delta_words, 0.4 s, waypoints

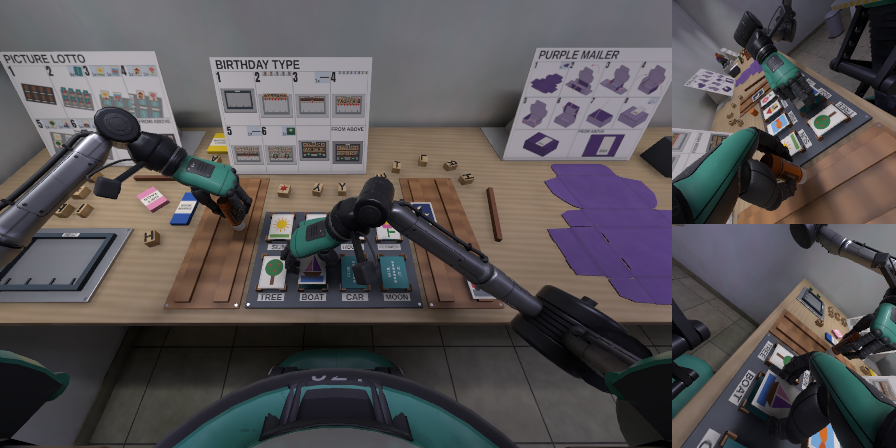R -50 443 198, -1 100 0, -100 -1 0, 52, tips 15 13 125, 24 80 125, 6 80 125, -10 41 58, -22 41 53. L -231 395 303, 0 100 0, -100 0 0, 18, tips 15 -31 124, 25 -65 125, 6 -63 125, -10 -43 55, -22 -42 50. Base. Head 0 48. Camera 493, 0 82 57, 100 0 0

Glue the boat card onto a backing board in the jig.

R left 1 down 3 near 1 tipaway 0 close 15t501507499i499497499m500497499r500500500l501499500 L right 0 close 15t504474490i497515494m500512494r500500500l500500501 B500500500 E500500
